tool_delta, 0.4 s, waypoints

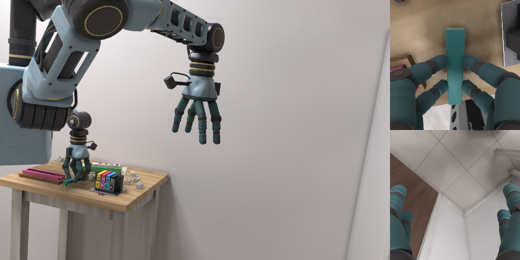R 15 135 824, 0 100 0, -51 0 86, 112, tips 19 -66 131, 19 66 131, -19 66 131, -19 -66 131. L -410 436 1302, 0 100 0, 86 0 -52, 15, tips 18 15 130, 19 -15 130, -19 -15 131, -19 16 131. Base. Camera 1269, 2 15 99, 99 -11 0

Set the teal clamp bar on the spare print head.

R500500500500500500500 L508518430501500540485t500489496i500516493m500519492r500481492 B500500500
